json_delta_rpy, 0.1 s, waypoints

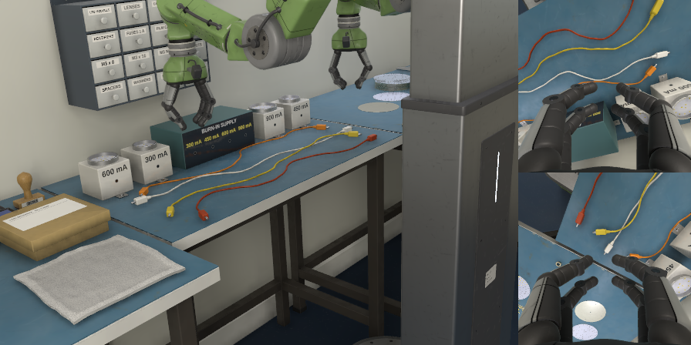R 379 -347 899, 0 0 -100, 86 51 0, 26, tips 18 -24 146, 18 19 146, -18 19 146, -18 -19 146. L 459 159 905, 0 -1 -100, 39 92 0, 26, tips 18 24 146, 18 -19 146, -18 -19 146, -18 19 146. Base. Camera -578 1012 1248, 66 -67 -34, -73 -68 -7

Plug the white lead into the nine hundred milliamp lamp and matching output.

{"right": {"position": {"x": 5.2, "y": 10.7, "z": -25.7}, "rotation": {"roll": -0.1, "pitch": -0.2, "yaw": -15.1}, "grip": 0.19, "thumb": {"thumb_x": 0.0, "thumb_y": 3.0, "thumb_z": 1.0}, "index": {"index_x": 0.0, "index_y": 1.0, "index_z": 0.4}, "middle": {"middle_x": 0.0, "middle_y": 1.0, "middle_z": 0.4}, "ring": {"ring_x": 0.0, "ring_y": -1.0, "ring_z": 0.4}}, "left": {"position": {"x": 0.0, "y": 42.6, "z": -20.3}, "rotation": {"roll": 0.2, "pitch": -0.1, "yaw": 33.6}, "grip": 0.06, "thumb": {"thumb_x": 0.0, "thumb_y": -11.5, "thumb_z": -2.4}, "index": {"index_x": 0.0, "index_y": 14.5, "index_z": -4.7}, "middle": {"middle_x": 0.0, "middle_y": 14.5, "middle_z": -4.7}, "ring": {"ring_x": 0.0, "ring_y": -14.5, "ring_z": -4.7}}, "base": {"forward": -0.2, "left": -0.2, "turn_left": 0.0}}
